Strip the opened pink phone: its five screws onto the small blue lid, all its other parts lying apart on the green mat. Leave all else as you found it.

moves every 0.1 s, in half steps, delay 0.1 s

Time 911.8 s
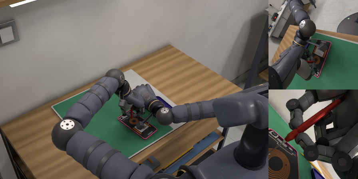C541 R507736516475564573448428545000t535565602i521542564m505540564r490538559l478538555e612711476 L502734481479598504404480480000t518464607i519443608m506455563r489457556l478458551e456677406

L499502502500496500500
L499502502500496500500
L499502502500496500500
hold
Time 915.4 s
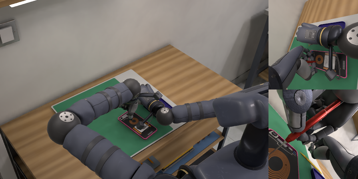C541 R507736516475564573448428545000t535565602i521542564m505540564r490538559l478538555e612711476 L502734479491598481496481402000t518464607i519443608m506455563r489457556l478458551e455666403

hold
hold
hold
hold
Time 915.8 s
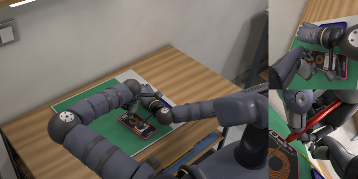C541 R507736516475564573448428545000t535565602i521542564m505540564r490538559l478538555e612711476 L502734479491598481498481402000t518464607i519443608m506455563r489457556l478458551e455665403

hold
hold
L500500500
L500498500
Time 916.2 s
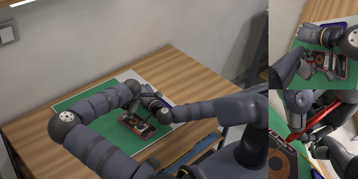C541 R507736516475564573448428545000t535565602i521542564m505540564r490538559l478538555e612711476 L502734479491598481498481402000t518464607i519443608m506455563r489457556l478458551e455665403

L500496500500514500500
L500494500500532500500e495496491
L502494501499552502500
L502494501502570501500
